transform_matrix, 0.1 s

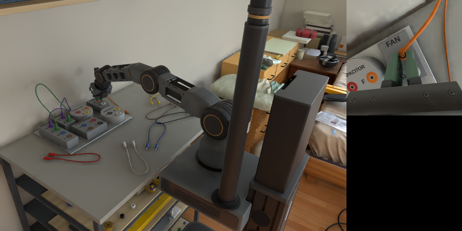R 794 -95 77, 51 -16 -84, -30 -95 0, 11. Base. Camera -283 806 772, 48 -72 -50, -82 -58 4
matrix: 0.804 -0.301 0.513 0.794 -0.253 -0.954 -0.164 -0.095 0.538 0.002 -0.843 0.077; gripper: 0.011
base: 0.000 0.000 0.000

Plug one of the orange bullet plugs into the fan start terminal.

matrix: 0.806 -0.301 0.510 0.792 -0.253 -0.954 -0.163 -0.095 0.535 0.003 -0.845 0.068; gripper: 0.000
